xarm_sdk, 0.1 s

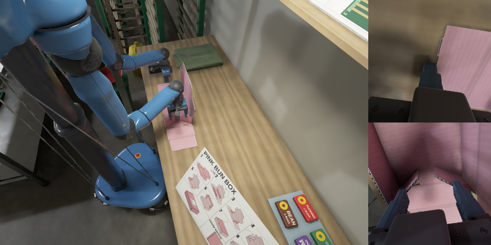R 391 -69 81, 1 0 -100, 98 -20 1, 78. L 461 310 12, 1 0 -100, -19 -98 -1, 0. Base. Camera 148 -726 970, 23 54 -81, 91 -41 -1
right.set_servo_cartesian([391.4, -69.4, 80.8, 179.5, -0.3, 78.7])
right.set_gripper_position(706)
left.set_servo_cartesian([461.0, 309.9, 12.1, -179.7, -0.3, -10.7])
left.set_gripper_position(0)
base.move(0.0, 0.0, 0.0)

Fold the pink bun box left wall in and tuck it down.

right.set_servo_cartesian([389.2, -71.2, 68.8, 180.2, 0.0, 78.9])
right.set_gripper_position(721)
left.set_servo_cartesian([459.8, 302.2, 8.8, -180.0, -0.1, -10.6])
left.set_gripper_position(3)
base.move(0.0, 0.1, 0.0)
